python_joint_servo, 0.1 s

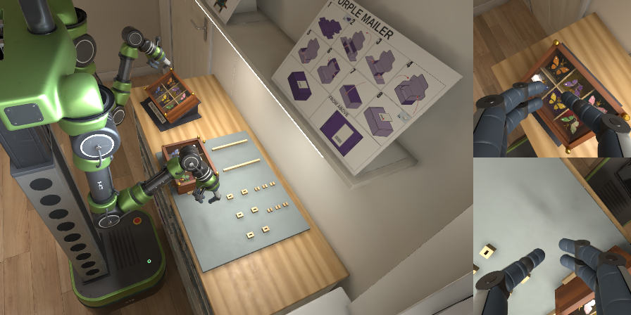R joints -1 -11 134 -25 -90 -146, 408 -259 908, -1 0 -100, -77 64 0, 18, tips 0 -18 145, 12 17 147, -12 17 147. L joints 35 8 144 30 -108 118, 436 438 1079, 28 42 -86, 81 -58 -2, 21, tips 0 20 145, 12 -18 146, -12 -19 147. Torso joints 613. Base. Camera 108 -903 1982, 36 56 -75, 90 -42 11
right.servo_j([-0.026, -0.196, 2.332, -0.441, -1.578, -2.552])
right.gripper.move(0.018)
right.move_thumb(0.000, -0.018, 0.145)
right.move_index(0.012, 0.017, 0.147)
right.move_middle(-0.012, 0.017, 0.147)
left.servo_j([0.612, 0.138, 2.510, 0.515, -1.892, 2.063])
left.gripper.move(0.021)
left.move_thumb(0.000, 0.020, 0.145)
left.move_index(0.012, -0.018, 0.146)
left.move_middle(-0.012, -0.019, 0.147)
torso.move(0.613)
base.move(0.000, 0.000, 0.000)

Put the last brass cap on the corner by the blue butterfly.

right.servo_j([-0.027, -0.199, 2.332, -0.442, -1.572, -2.549])
right.gripper.move(0.017)
right.move_index(0.012, 0.018, 0.147)
left.servo_j([0.458, 0.183, 2.508, 0.571, -1.904, 1.979])
left.move_thumb(0.000, 0.019, 0.146)
left.move_middle(-0.012, -0.018, 0.146)
